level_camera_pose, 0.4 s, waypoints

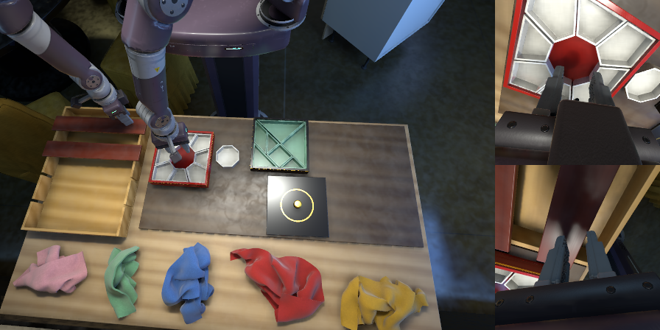R -446 756 454, 0 100 1, -47 -1 88, 26. L -244 744 327, -1 100 0, 98 1 21, 37. Base. Camera 1645, -3 94 34, 100 3 0
R388689364500600501453499588026 L439686332499600500598501521037 B500500500

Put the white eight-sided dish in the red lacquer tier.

R388689363500600501453499588026 L469687332500600500577500563037
